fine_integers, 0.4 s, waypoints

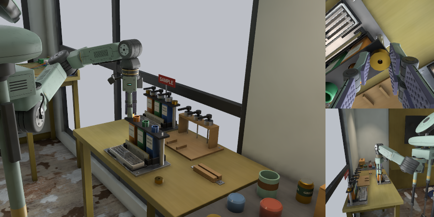R 575 -160 138, 0 0 -100, 77 63 0, 26. Camera -271 -987 545, 75 59 -32, 62 -78 2
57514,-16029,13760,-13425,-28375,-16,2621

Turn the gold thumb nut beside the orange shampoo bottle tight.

57682,-16154,13763,-5953,-30859,2,4121
